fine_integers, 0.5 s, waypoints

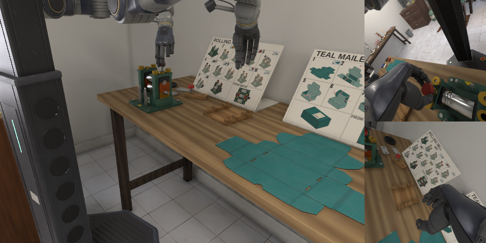R 375 -374 247, 0 0 -100, 94 35 0, 44, tips 15 17 124, 22 76 126, 4 76 126, -13 76 121, -27 78 109. L 409 -15 200, 0 0 -100, 83 56 0, 24, tips 16 -27 124, 24 -65 125, 6 -66 125, -10 -43 56, -22 -42 51. Base. Camera -405 -717 411, 74 54 -41, 59 -81 0
37495,-37373,24699,17905,25786,-13,4361,1502,1748,12419,2152,7604,12568,413,7613,12573,-1267,7629,12121,-2735,7828,10897,40855,-1516,19953,14637,27747,1,2385,1564,-2675,12407,2406,-6532,12529,564,-6588,12528,-968,-4276,5590,-2181,-4192,5119,0,0,0

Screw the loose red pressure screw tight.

37500,-37417,24674,17908,25794,-3,4356,1519,1730,12417,2148,7665,12564,417,7618,12569,-1264,7634,12117,-2741,7843,10896,40871,-1598,20038,23158,21269,18,906,1343,-4000,12078,2267,-5798,12321,564,-5792,12238,-977,-4298,5570,-2137,-4152,5144,2,-6,-1
